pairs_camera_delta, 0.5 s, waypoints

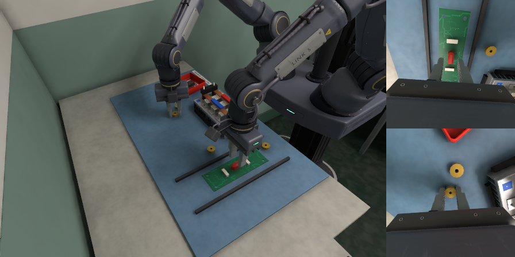R -67 -59 845, 6 73 68, 99 -13 6, 22. L 122 80 630, 7 73 68, -50 -57 65, 30. Base. Camera 551, -6 -73 -68

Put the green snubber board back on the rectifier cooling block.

R: position x=+0 y=+1 z=+0 grip=-22 | L: position x=+1 y=+21 z=+20 rotation rx=+0.0 ry=+0.0 rz=+0.0 | base forward=+0 left=+0 turn_left=+0.0
